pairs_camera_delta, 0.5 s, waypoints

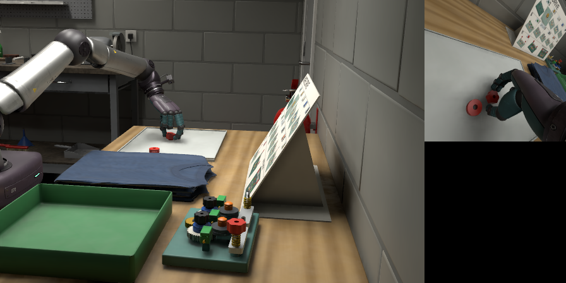R -138 -24 1716, -2 97 24, 77 17 -61, 39, tips 15 20 124, 24 74 126, 7 74 125, -10 40 66, -21 39 59. Base. Camera 412, 2 -97 -24

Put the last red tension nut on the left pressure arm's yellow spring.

position x=+0 y=+0 z=+0 grip=-18 thumb thumb_x=+0 thumb_y=+8 thumb_z=+0 index index_x=+0 index_y=-12 index_z=+0 middle middle_x=+0 middle_y=-8 middle_z=+0 ring ring_x=+0 ring_y=+0 ring_z=+0 little little_x=+0 little_y=+0 little_z=+0 | base forward=+0 left=+0 turn_left=+0.0
